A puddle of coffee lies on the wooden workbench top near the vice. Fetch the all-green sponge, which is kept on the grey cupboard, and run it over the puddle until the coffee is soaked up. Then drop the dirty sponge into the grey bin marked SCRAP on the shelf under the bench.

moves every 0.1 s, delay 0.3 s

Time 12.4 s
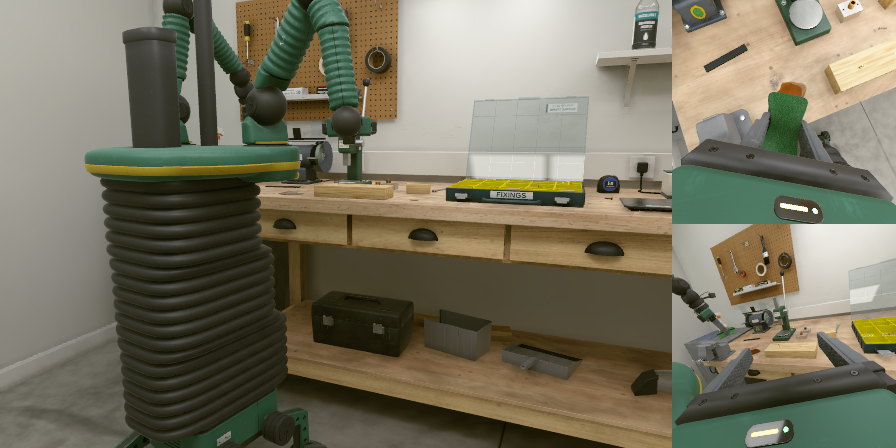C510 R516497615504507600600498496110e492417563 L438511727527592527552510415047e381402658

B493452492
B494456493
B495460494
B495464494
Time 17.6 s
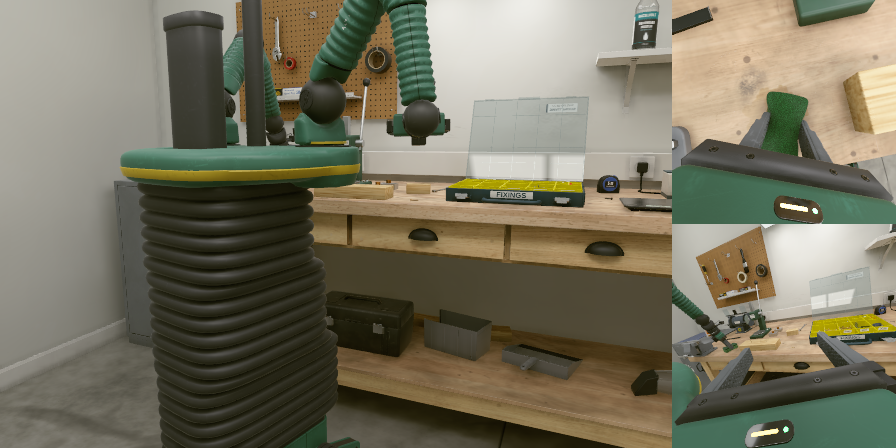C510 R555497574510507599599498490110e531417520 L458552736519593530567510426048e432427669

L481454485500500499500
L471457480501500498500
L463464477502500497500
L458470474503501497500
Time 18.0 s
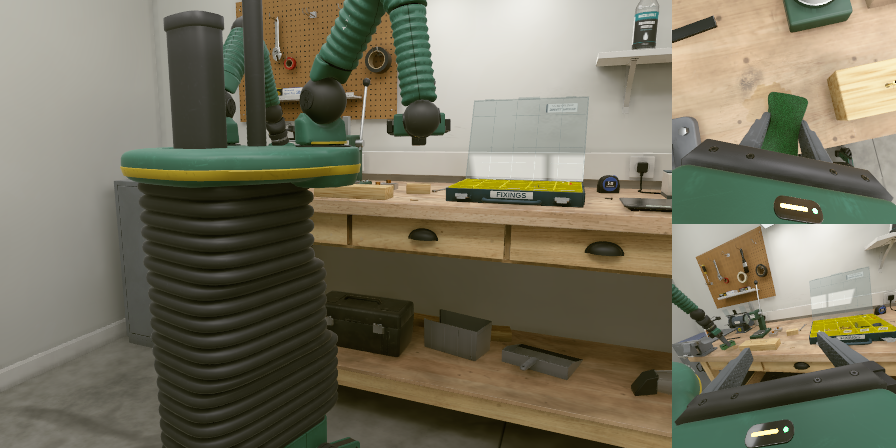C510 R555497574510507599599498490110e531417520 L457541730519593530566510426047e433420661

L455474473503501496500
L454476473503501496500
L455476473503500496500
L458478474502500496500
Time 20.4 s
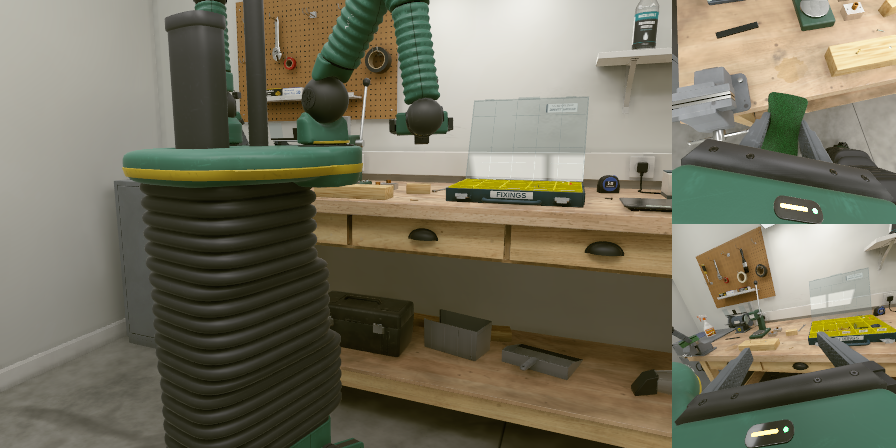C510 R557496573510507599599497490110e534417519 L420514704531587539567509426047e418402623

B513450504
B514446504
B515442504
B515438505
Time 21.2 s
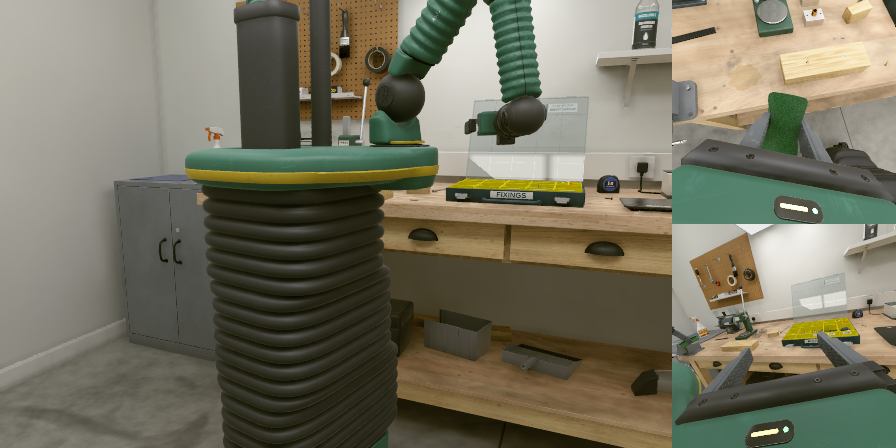C510 R601496557507507599600498493110e576417504 L461514685530587540569509428047e457402605

B516435505
B516438505
B515441505
B514445505
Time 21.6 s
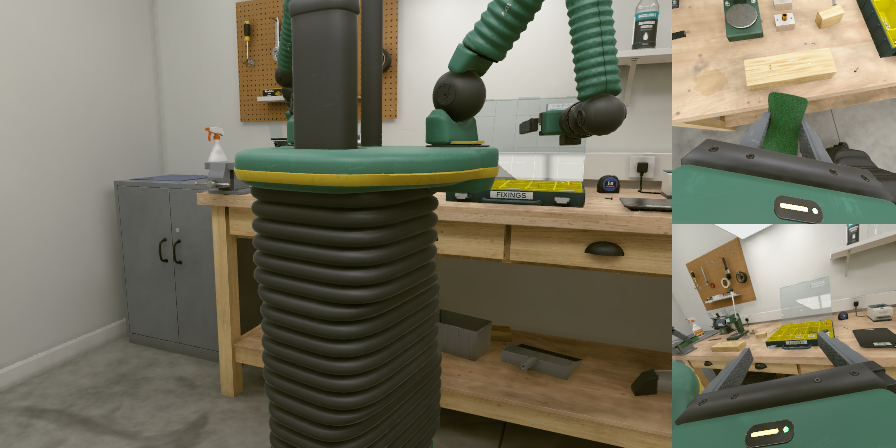C510 R630497548506507600600498494110e605417494 L488514674529587540570510429047e485402593

B512450504
B511456503
B510462503
B508468503
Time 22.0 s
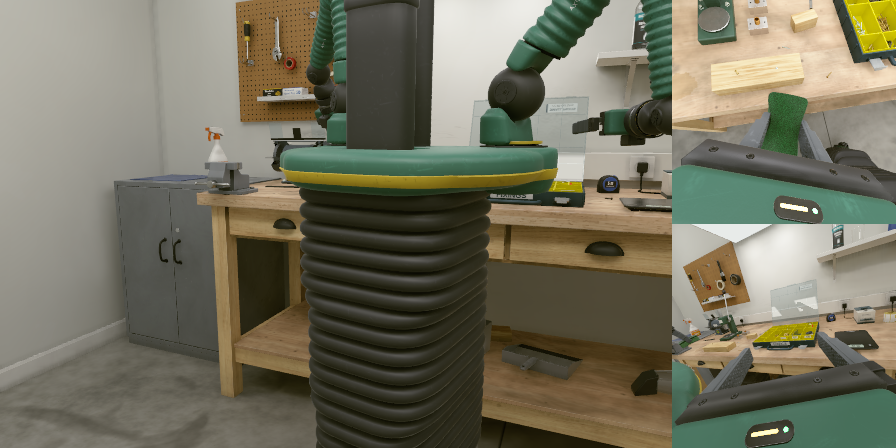C510 R656497540504507600600498496110e631417486 L512513663528587541571510430047e510402583

B506476502
B504484501
B502492500
hold
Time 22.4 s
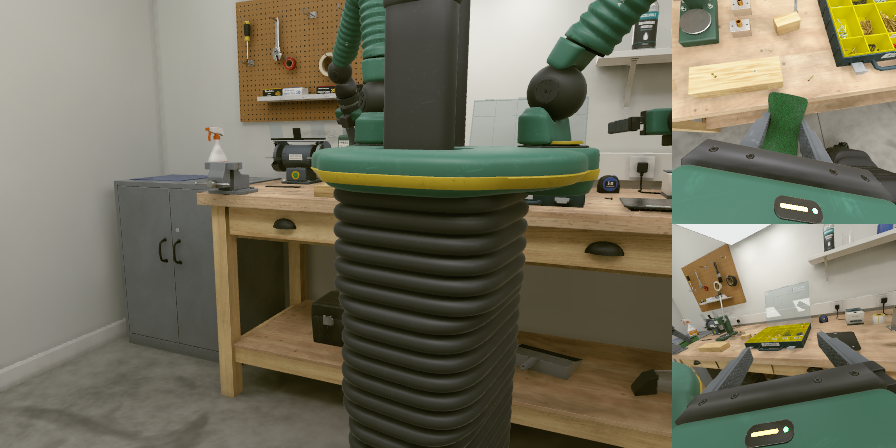C510 R671497535503507600600498497110e649417481 L526514658528587541571510431047e526402577

hold
hold
hold
hold
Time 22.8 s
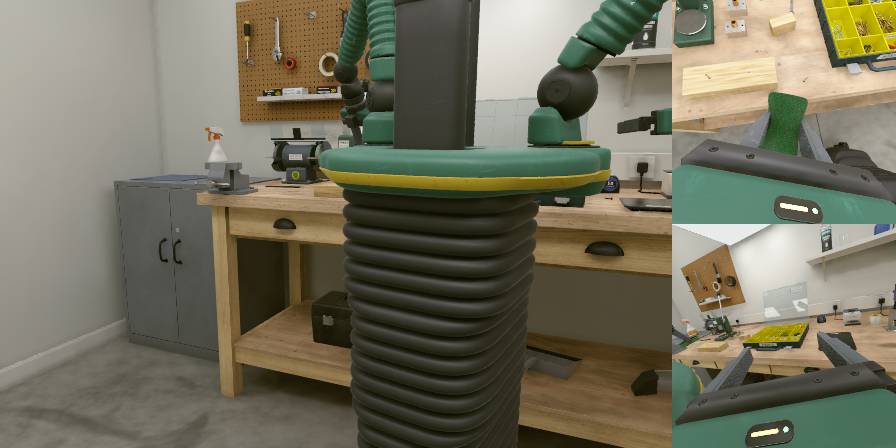C510 R674497534503507600600498497110e653416480 L529514657528587541572510431047e530402576

hold
hold
hold
hold
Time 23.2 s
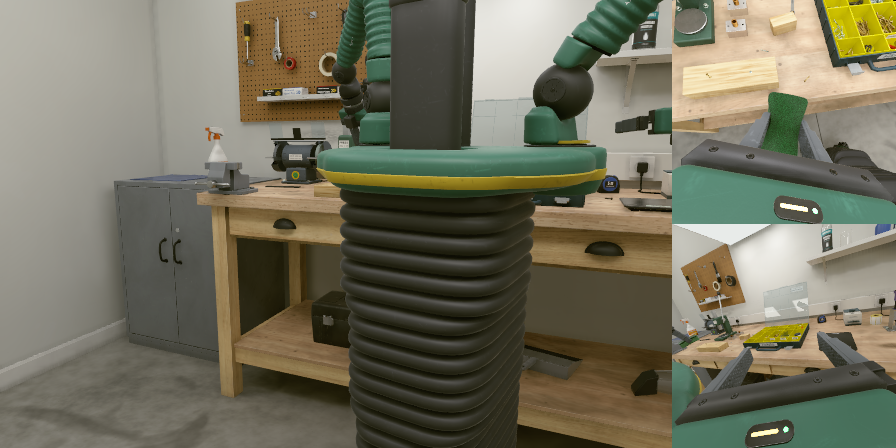C510 R674496534503507600600498497110e653417480 L529514657528587541571510431047e530402575

hold
R499501500 L499501500
R499504500e500506500 L499505500e500506500
R500509500e499510501 L500509500e500511499
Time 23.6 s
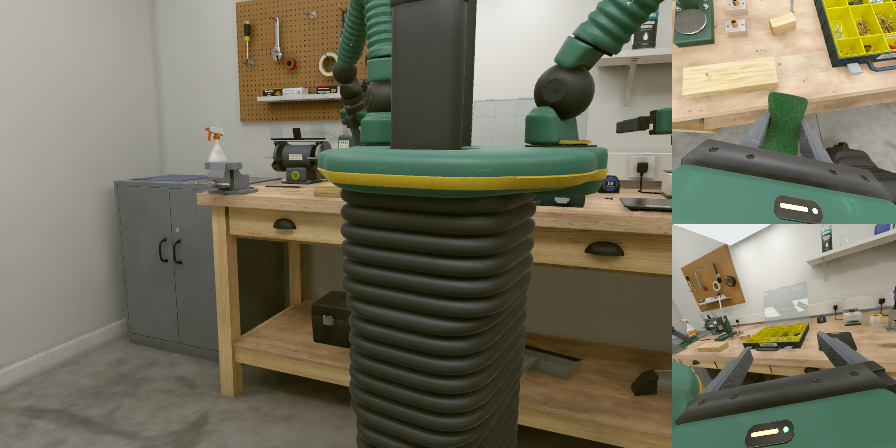C510 R674496534503507600600498497110e653417480 L529514657528587541571510431047e531402575

R499512500e499514501 L500513500e501515498
R499516500e499517500 L499516500e501517499
R499520500e500521500 L499520499e500520500
R499523500e502524499 L499523500e499522502
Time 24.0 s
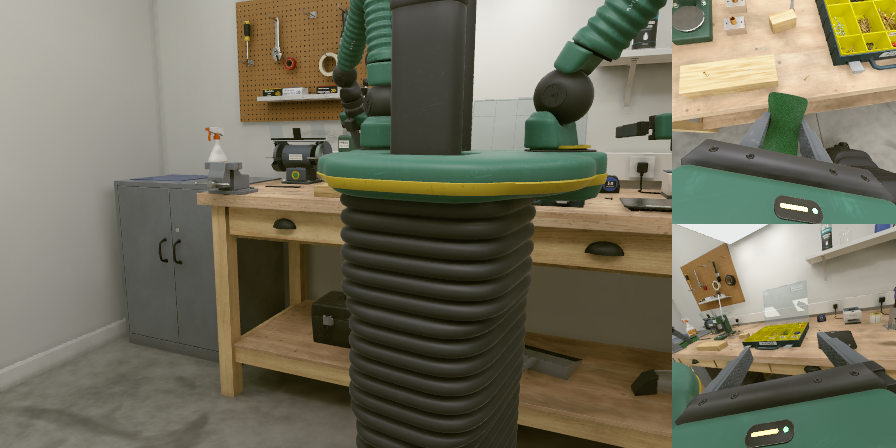C510 R674500534503507600600498497110e654419480 L529517657528587541571510431047e530404576

R500526499e504526497 L499526500e498522504
R500523500e502524498 L500524500e499522502
R499521500e500522500 L500522499e500522501
R499520500e499521501 L499520500e500521500
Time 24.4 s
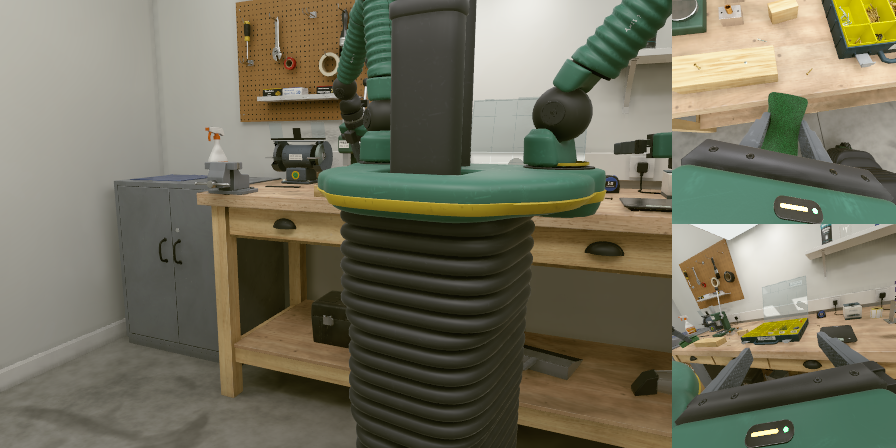C510 R674509534503507600600498497110e654428479 L529526657528587541572510431047e530413576

R499520500e500521500 L499520500e500521500
R499520500e500521500 L499520500e500521500
R499519500e500521500 L500520499e500521499
R499520500e500521500 L499520499e500521500
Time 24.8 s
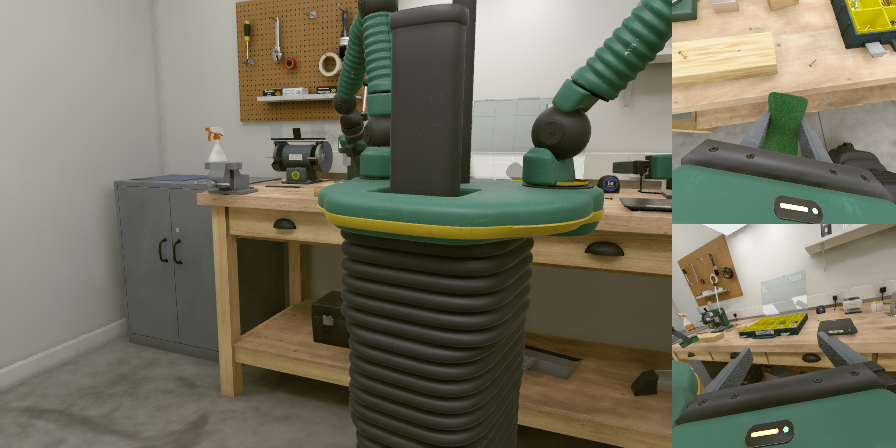C510 R674519534503507600600498497110e655438479 L529536657528587541571510431047e530422577

R499519499e500521500 L499519500e500521500
R500519499e499520501 L500519500e500521499
R500520500e500521500 L499520500e500521500
R499520500e500521500 L499520500e500521500
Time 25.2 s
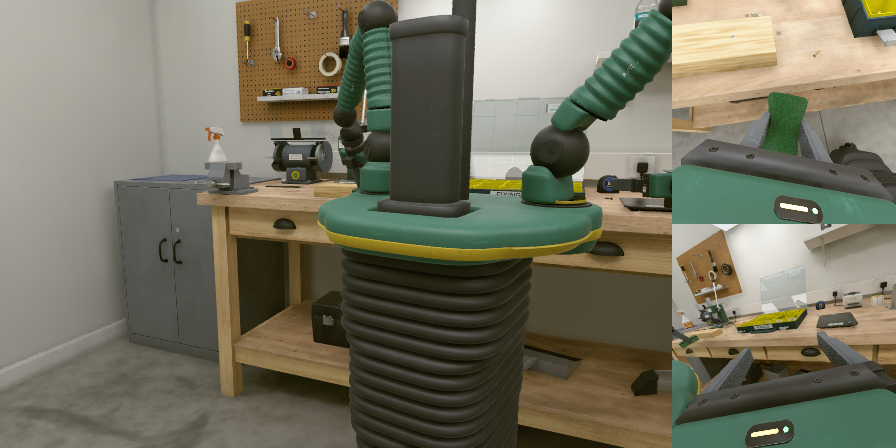C510 R674528534503507600600498497110e655447478 L529545657528587541572510431047e530431577

R499519500e499520501 L500519500e501521500
R499520500e500521500 L500520500e500521500
R500519500e500521500 L500520500e500521500
R500518500e499520501 L499519500e500521499
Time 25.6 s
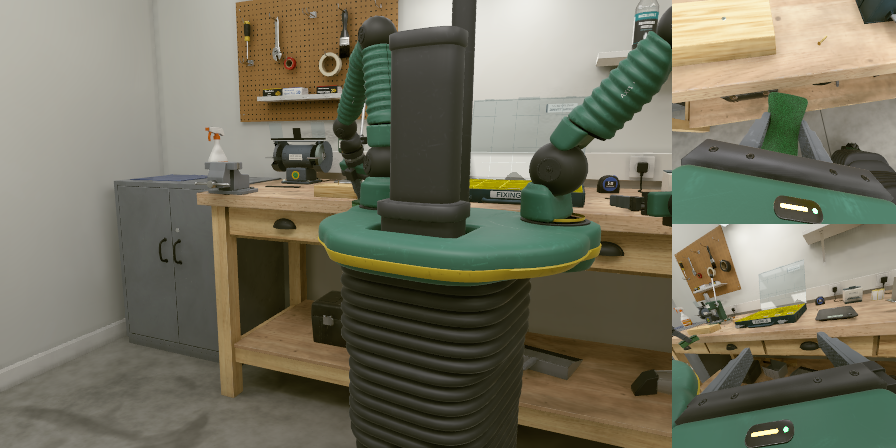C510 R674537534503507600600498497110e655456478 L529554657528587541571510431047e530440577

R499519500e499521501 L499519500e500521499
R499521500e500522500 L499521499e500521500
R499521500e501522499 L499521499e500521501
R500519500e500520500 L500519500e500520500
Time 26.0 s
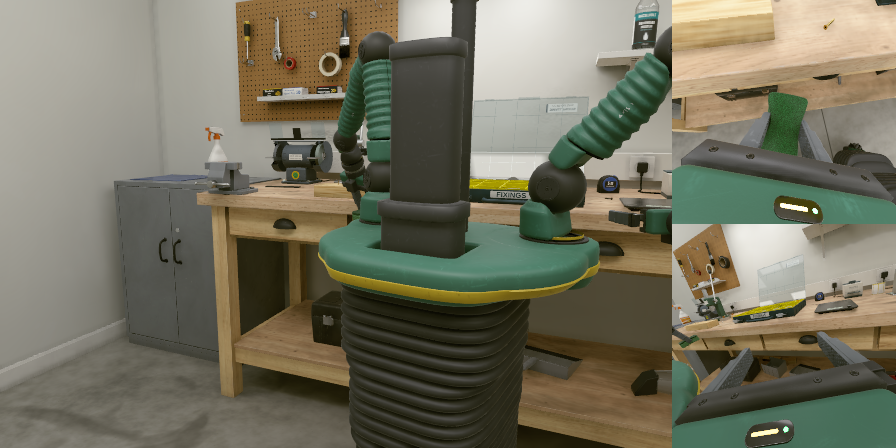C510 R674546534503507600600498497110e655465479 L529563657528587541571510431047e530449577

R499518500e499520501 L500518500e500520500
R499518499e499520501 L499519500e500521499
R499519499e499521501 L499520500e500521500
R500521500e500522500 L499521500e500521500
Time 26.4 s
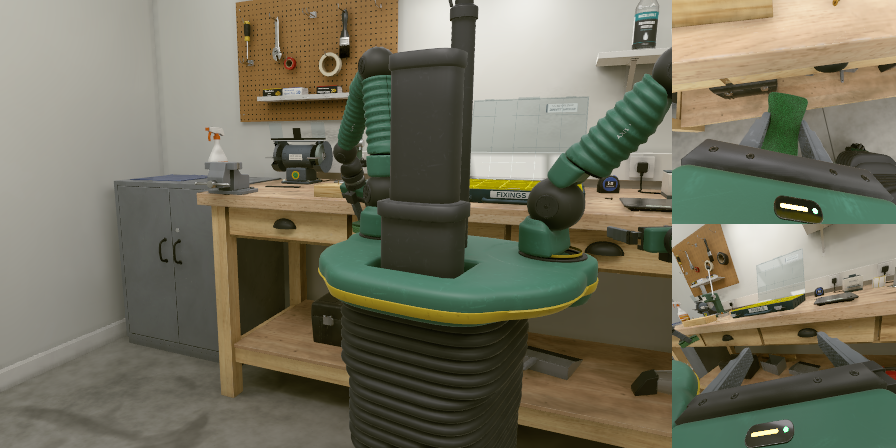C510 R674555534503507600600498497110e655474479 L529572657528587541571510431047e530458577

R500521500e500522500 L500521500e500521500
R500520500e500521500 L500520500e500521500
R499519500e500520500 L499519500e500521500
R499518500e499519501 L499518500e501520498
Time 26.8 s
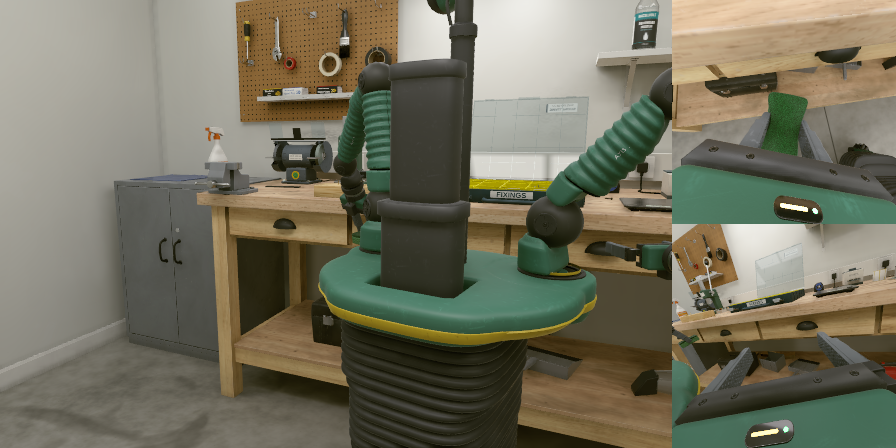C510 R674564534503507600600498497110e655483479 L529581657528587541571510431047e530467577

R499514500e496517503 L499515500e502520496
R499510500e496513504 L500510500e502516495
R499506500e498508502 L499506500e501509498
L499502500
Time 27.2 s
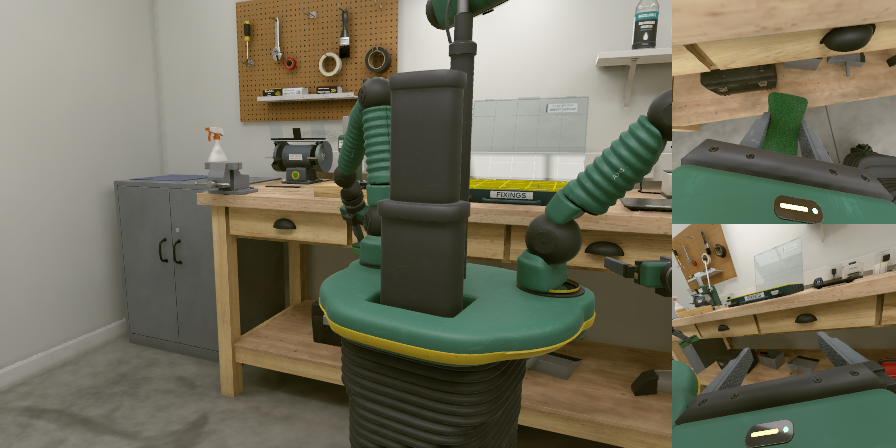C510 R674572534503507600600498497110e655492479 L529590657528587541572510431047e530476576

hold
hold
hold
hold
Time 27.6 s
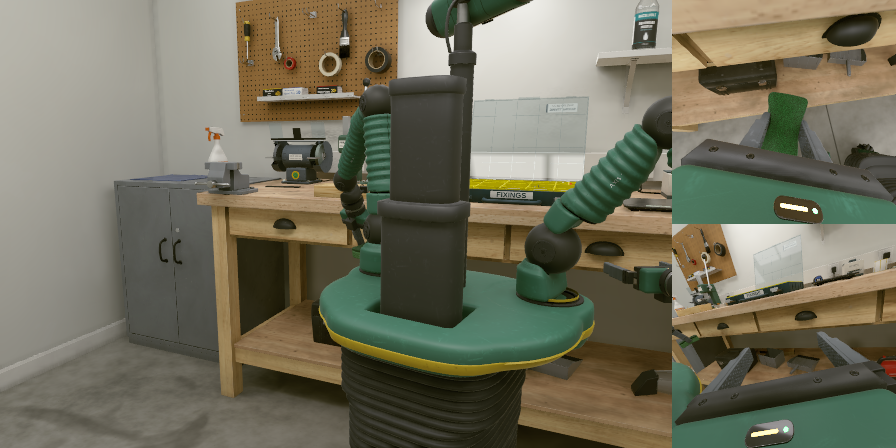C510 R674575534503507600600498497110e653495480 L529592657528587541571510431047e531480575

R500501500 L499501500
R500505500e500506500 L499505500e500506500
R500509500e499511500 L500510500e500511499
R499512500e499514501 L500513500e500515499
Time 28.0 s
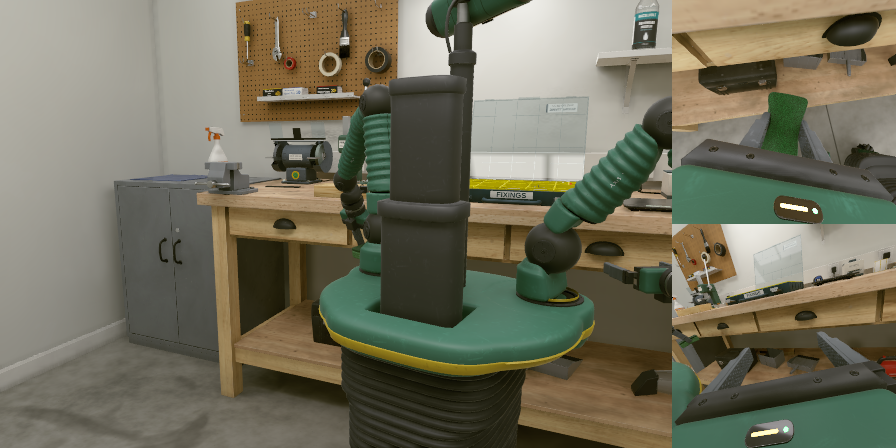C510 R674575534503507600600498497110e653495480 L529592657528587541571510431047e531480575

R499516500e500517500 L499516500e500517499
R499520500e501521499 L500520500e500520500
R500523499e502524498 L500524500e499522502
R500525499e503525497 L500525500e499522503
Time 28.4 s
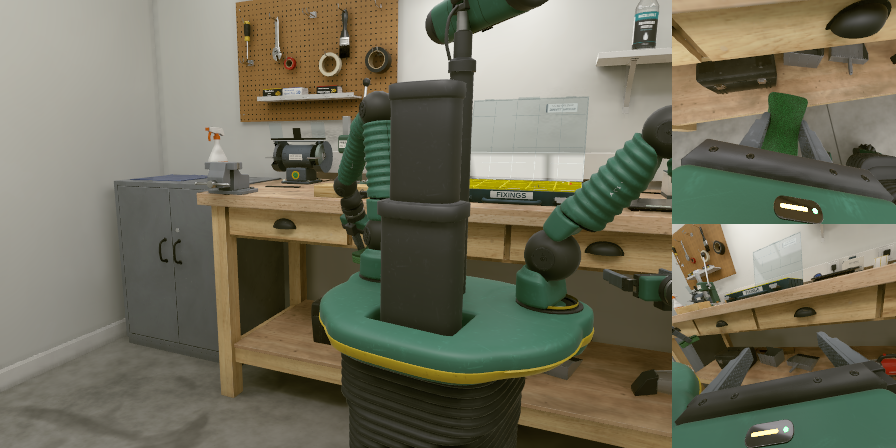C510 R674580534503507600600498497110e653499480 L529597657528587541571510431047e531484575

R499524500e503524498 L499524499e499522502
R499521500e501522500 L499521499e500521500
R500519500e499520501 L499520500e500521499
R500519500e499520501 L500520500e500521499
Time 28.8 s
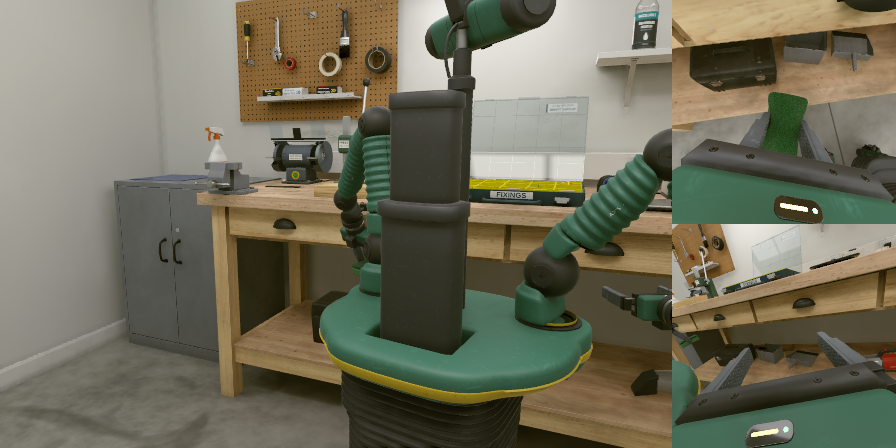C510 R674590534503507600600498497110e654509479 L529607657528587541571510431047e530493576

R499520500e500521500 L500520500e500521500
R499521500e501522499 L500521500e500521501
R500520500e500521500 L500520500e500521500
R500520500e500521500 L499521500e500521500
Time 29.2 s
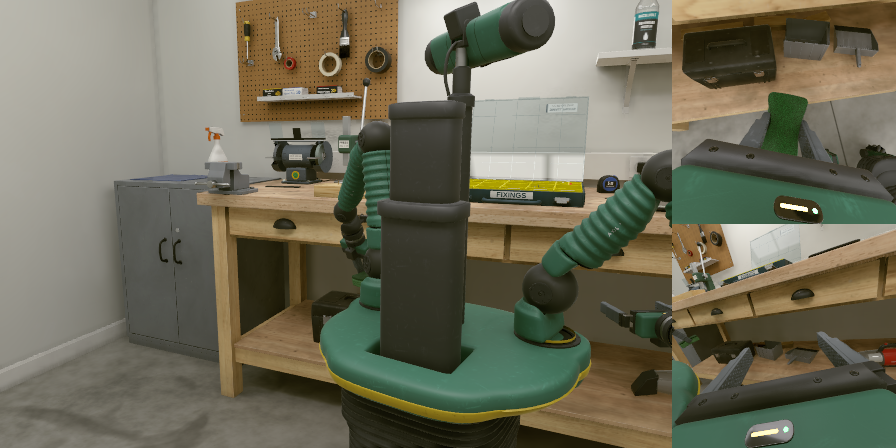C510 R674599534503507600600498497110e655518479 L529617657528587541571510431047e530502576

R499520500e500521500 L499520500e500521499
R499519500e499521500 L500519499e501521499
R500520500e500521500 L500520500e501521500
R500520500e500521500 L500520500e500521500
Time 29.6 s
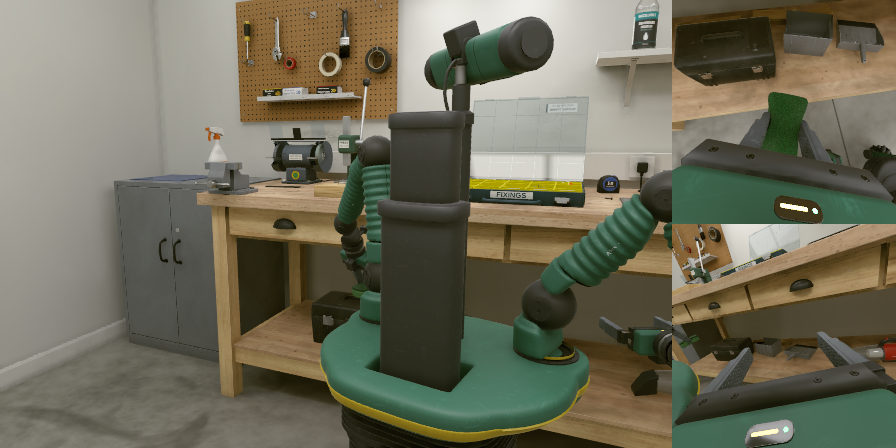C510 R674608534503507600600498497110e655527479 L529626657528587541572510431047e530511577

R500519500e500521501 L499519500e500521499
R499520500e500521500 L499520500e500521500
R499520500e500521500 L500520500e500521500
R500520500e500521500 L500521500e500521500
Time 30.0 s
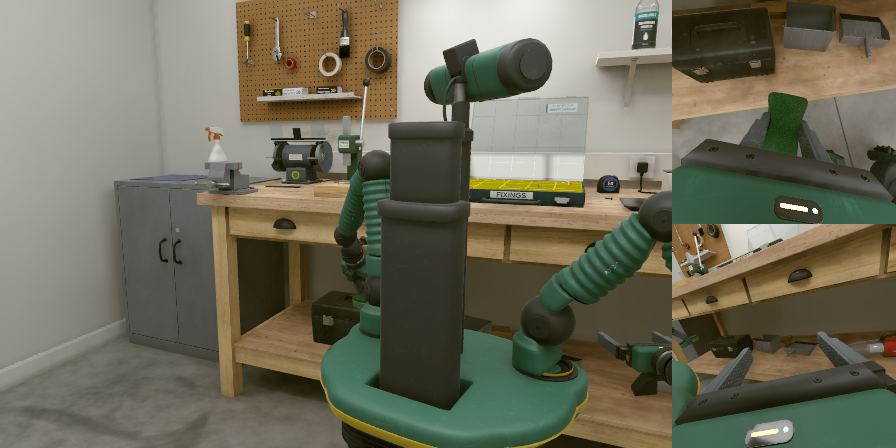C510 R674617534503507600600498497110e655536479 L529635657528587541571510431047e530520577

R500520499e500521500 L499521500e500521500
R499519500e499521500 L499520499e500521499
R499519500e499520500 L500519500e500521499
R500521500e501522500 L500520500e500521500
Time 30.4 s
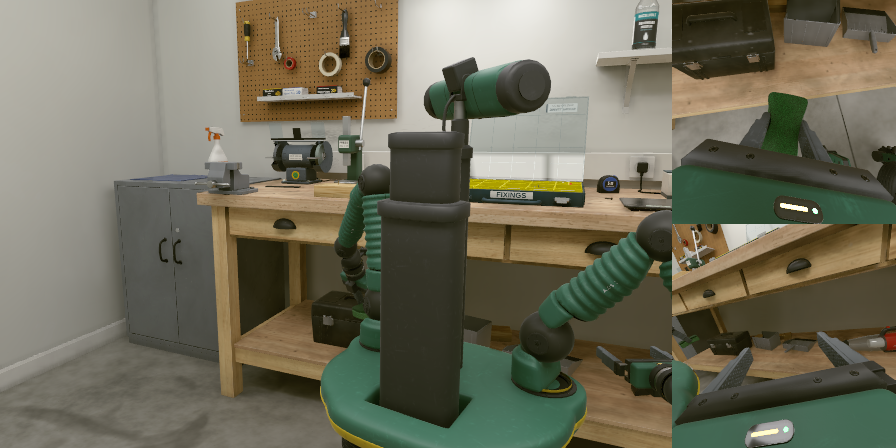C510 R674627534503507600600498497110e655545479 L529644657528587541571510431047e530529577

R500520500e501522500 L500520500e500521500
R500520500e500521500 L500520500e500521500
R499519500e499520500 L499519500e500521500
R499519500e500521500 L499520500e500521500
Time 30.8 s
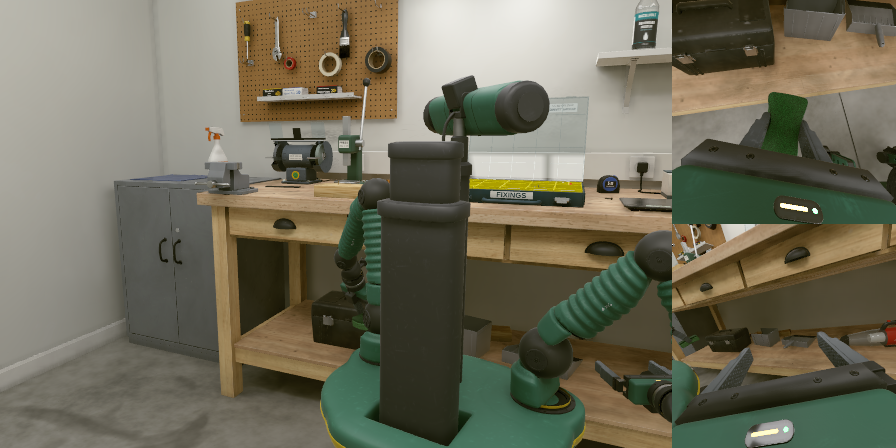C510 R674636534503507600600498497110e655554479 L529653657528587541571510431047e530538577

R500520500e500521500 L500520500e500521500
R500520500e500521500 L500520500e500521500
R500518500e498519501 L500518500e501521498
R499514500e496517504 L499514500e502520495
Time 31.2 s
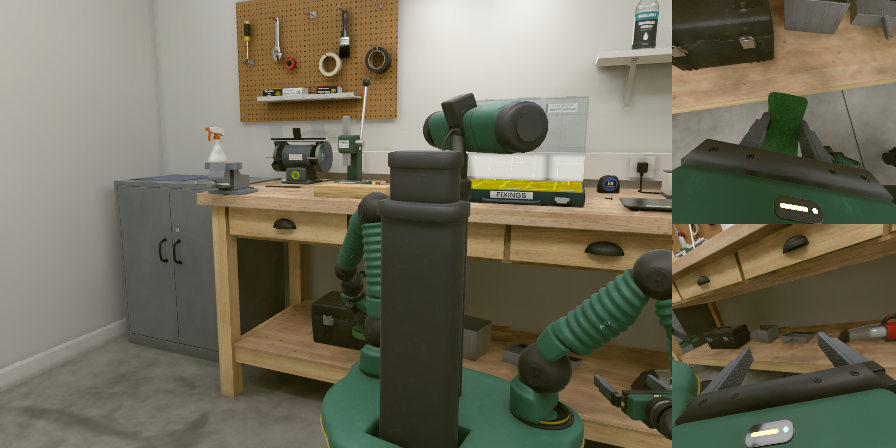C510 R674644534503507600600498497110e655563479 L528662657528587541571510431047e530547577

R499510500e496513504 L500510500e502516496
R500505500e498508501 L500506500e501509498
Re500503499
R500500499 L499500500
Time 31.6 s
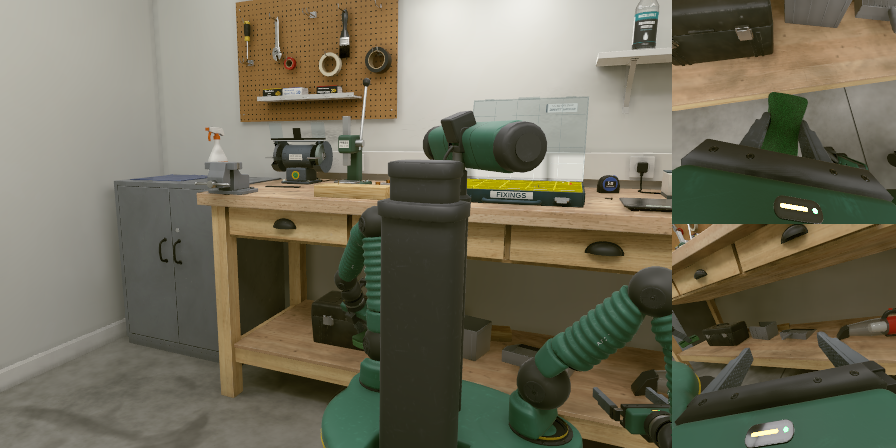C510 R674652534503507600600498497110e654571479 L529669657528587541571510431047e530556576

hold
hold
hold
L505500503501500499500
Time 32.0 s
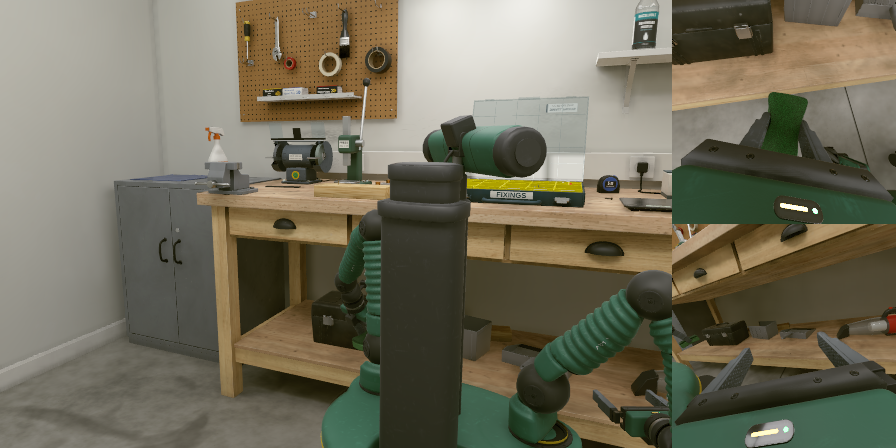C510 R674653534503507600600498497110e653573480 L529670657528587541571510431047e531558575

L512500508502499498500
L523499515503499496500
L533499522504499494500
L541499528505498492500
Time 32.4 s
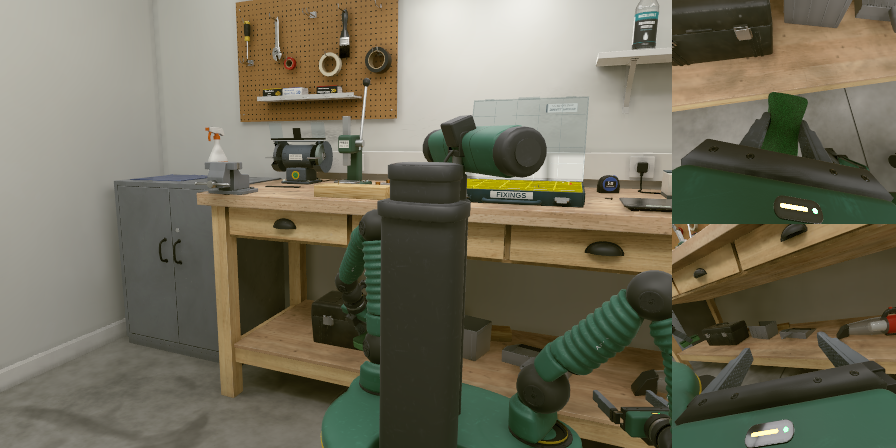C510 R674653534503507600600498497110e653573479 L530670658529586542572510431047e531558576

L546498531506498491500
L549498533507498491500
L549498533507498491500
L547498534507498491500
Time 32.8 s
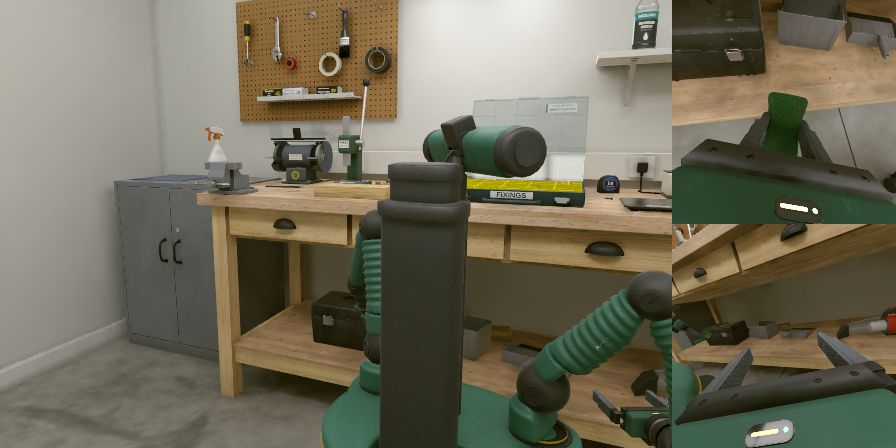C510 R674653534503507600600498497110e653573479 L545670668535581547574507433047e531559581

L546497535507498492500
L546497536506498492500
L544498537506498493500
L543498539506498494500
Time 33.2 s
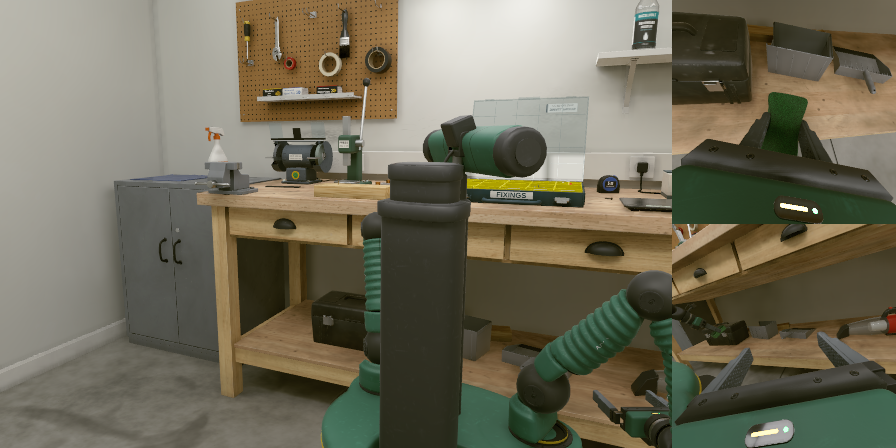C510 R674653534503507600600498497110e653573479 L565670682543571555577504436047e532562592

L541498540505499494500
L540498541505499495500
L538499542505499495500
L537499543505500496500e514527529
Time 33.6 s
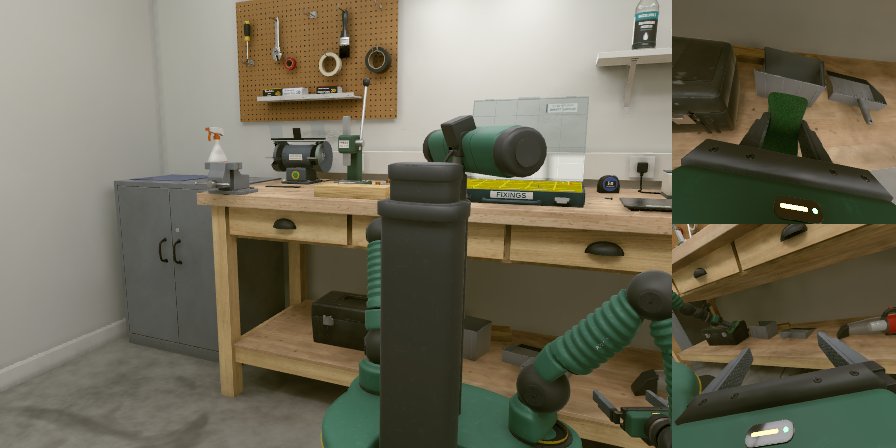C510 R674653534503507600600498497110e653573479 L584670698548563561578501438047e536569604

L536499544504500497500e512530529
L535499545504499497500e512532529
L536499545504500497500e510536529
L536500545504500497500e506543530
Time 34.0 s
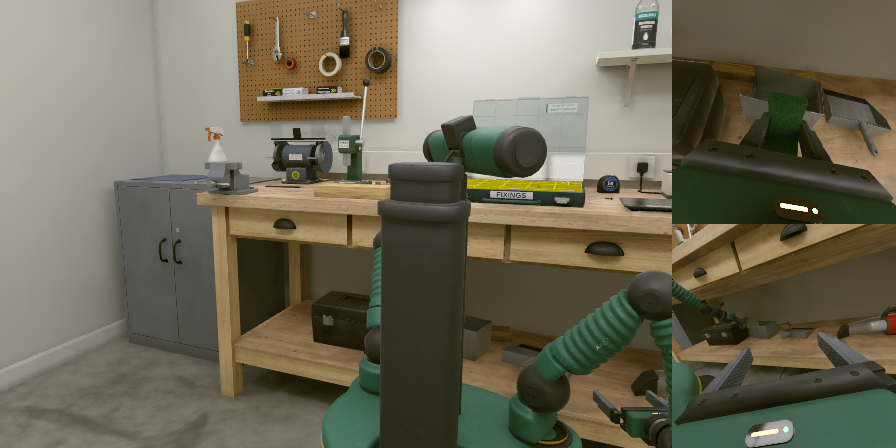C510 R674653534503507600600498497110e653573479 L600671716551557565579500438047e542579617

L534502544503500498500
L528508538503500498500
L518516532503499498500
L512525522
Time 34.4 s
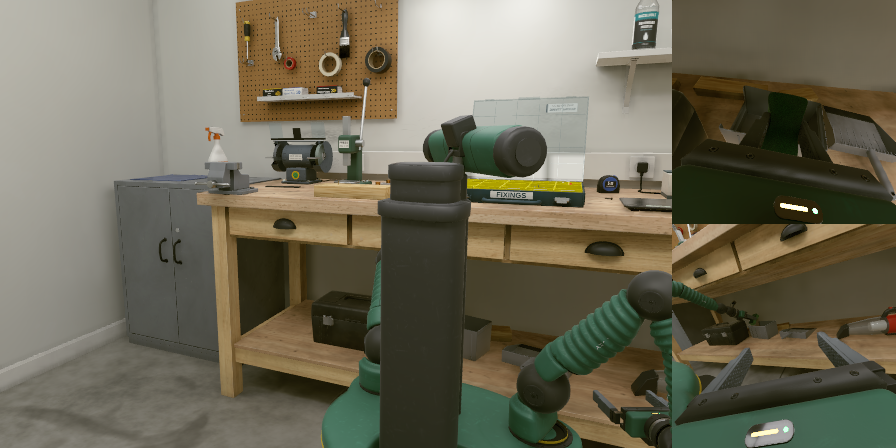C510 R674653534503507600600498497110e653573479 L616672735553552567578500438047e544594630

L506529514
L503524508
L502516505
L500507503
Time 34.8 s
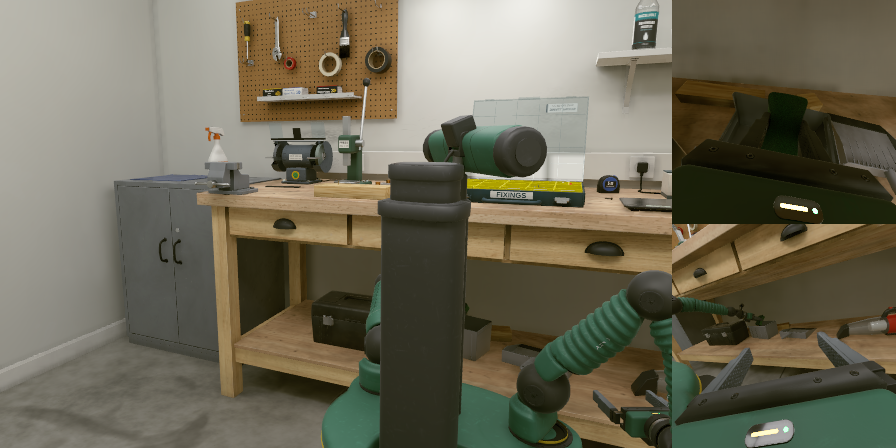C510 R674653534503507600600498497110e653573479 L624681746553550568579500438047e544618640

hold
hold
hold
hold
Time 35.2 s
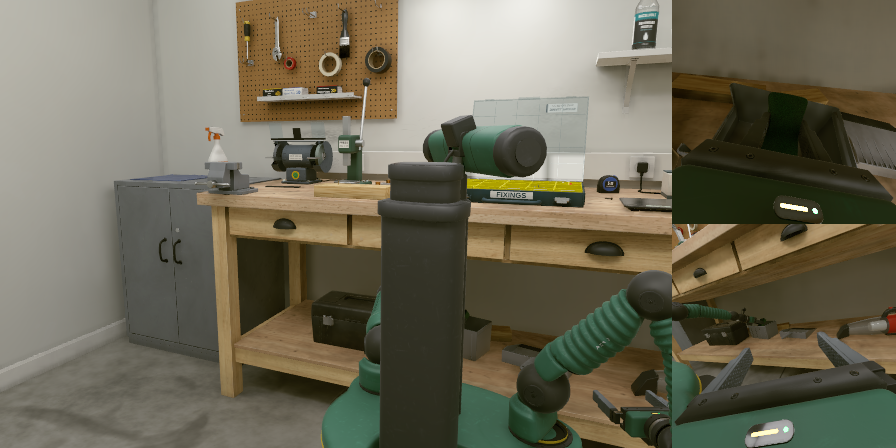C510 R674653534503507600600498497110e653573479 L624688748554550568579500438047e545627641

hold
L500498499
hold
L500498499
